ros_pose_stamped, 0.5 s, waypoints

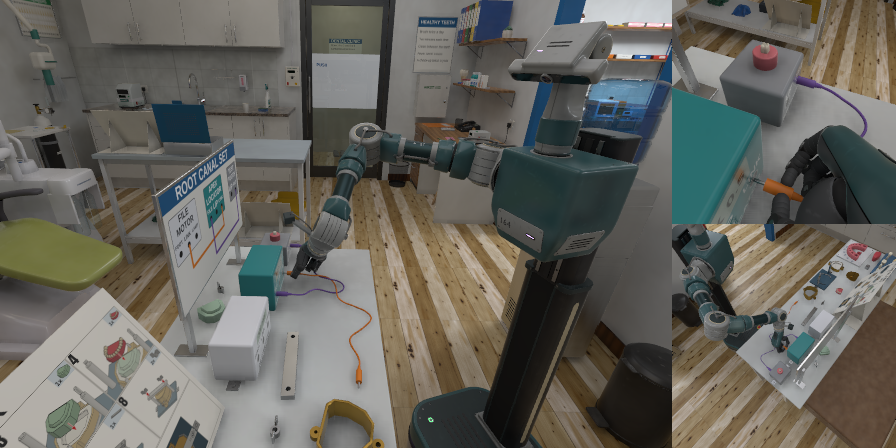R 589 -237 875, 49 3 -87, -30 -93 -20, 1, tips 19 34 106, 19 56 107, 7 45 63, -10 43 56, -22 42 51. Base. Camera 716 559 1424, -27 -86 -43, -96 29 2
pose: {position: {x: 0.5885, y: -0.2372, z: 0.8753}, orientation: {x: -0.951, y: 0.172, z: -0.247, w: 0.063}}
gripper: {position: 0.0011}
thumb: {thumb_x: 0.0189, thumb_y: 0.0344, thumb_z: 0.1060}
index: {index_x: 0.0186, index_y: 0.0562, index_z: 0.1075}
middle: {middle_x: 0.0068, middle_y: 0.0447, middle_z: 0.0627}
ring: {ring_x: -0.0099, ring_y: 0.0432, ring_z: 0.0557}
little: {little_x: -0.0216, little_y: 0.0418, little_z: 0.0512}
base: {forward: 0.0000, left: 0.0000, turn_left: 0.000}

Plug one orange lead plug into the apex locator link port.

pose: {position: {x: 0.5910, y: -0.2382, z: 0.8749}, orientation: {x: -0.951, y: 0.169, z: -0.251, w: 0.064}}
gripper: {position: 0.0004}
thumb: {thumb_x: 0.0189, thumb_y: 0.0414, thumb_z: 0.1025}
index: {index_x: 0.0196, index_y: 0.0498, index_z: 0.1040}
middle: {middle_x: 0.0068, middle_y: 0.0442, middle_z: 0.0631}
ring: {ring_x: -0.0102, ring_y: 0.0426, ring_z: 0.0558}
little: {little_x: -0.0210, little_y: 0.0410, little_z: 0.0518}
